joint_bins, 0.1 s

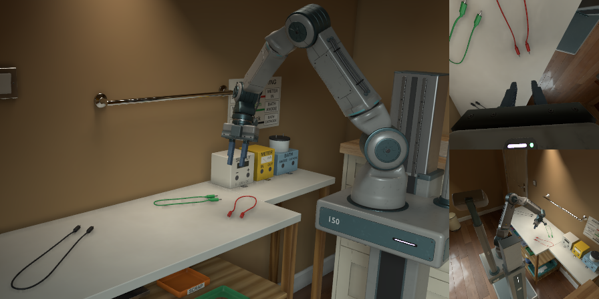R joints 54 32 -41 111 44 60 -138, 159 -440 949, 29 10 -95, -33 95 1, 30. Torso joints 516. Base. Camera 1317 569 1341, -72 -66 -22, -68 73 3

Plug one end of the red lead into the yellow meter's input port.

141 138 136 123 134 132 112 70 128 128 128 128
